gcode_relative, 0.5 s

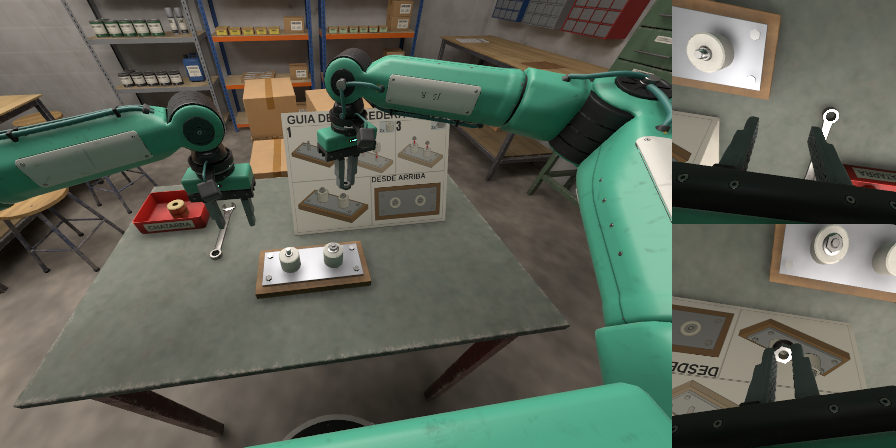R 599 -94 165, 0 1 -100, -33 94 0, 16. L 537 146 129, 0 -1 -100, 1 100 -1, 52. Base. Camera 137 -10 491, 70 -10 -70, -13 -99 0

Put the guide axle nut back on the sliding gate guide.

T1 G91 G1 X-69.1 Y85.2 Z-20.4 A0.0 B0.0 C0.0 S0.1
T2 G91 G1 X55.2 Y100.7 Z0.8 A0.1 B-0.3 C-0.1 S51.8
